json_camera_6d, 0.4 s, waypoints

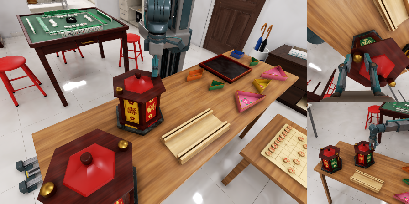R 6 -134 655, -5 73 69, -5 68 -73, 35. Base. Camera 577, 5 -72 -69
{"arm": {"position": [0.006, -0.134, 0.655], "rotation": [0.998, 0.067, -0.002, -0.048, 0.685, -0.727], "gripper": 0.035}, "base": [0.000, 0.000, 0.000]}

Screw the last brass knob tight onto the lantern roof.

{"arm": {"position": [0.007, -0.135, 0.654], "rotation": [0.532, -0.565, 0.631, 0.845, 0.398, -0.357], "gripper": 0.035}, "base": [0.000, 0.000, 0.000]}
